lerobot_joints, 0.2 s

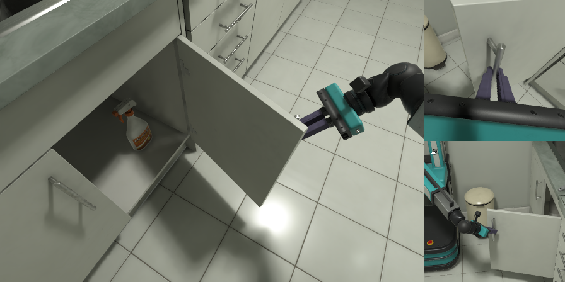R joints -34 75 136 51 -86 74, 441 509 547, -51 60 -62, 76 65 0, 12. Torso joints 368. Camera 53 502 1055, 46 28 -84, 51 -86 0
{"j1.pos": -33.5, "j2.pos": 74.5, "j3.pos": 136.1, "j4.pos": 51.4, "j5.pos": -85.7, "j6.pos": 73.7, "grip.pos": 9, "t1.pos": 368.1}

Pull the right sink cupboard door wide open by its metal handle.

{"j1.pos": -30.6, "j2.pos": 75.7, "j3.pos": 188.4, "j4.pos": 49.9, "j5.pos": -90.9, "j6.pos": 70.9, "grip.pos": 0, "t1.pos": 368.1}
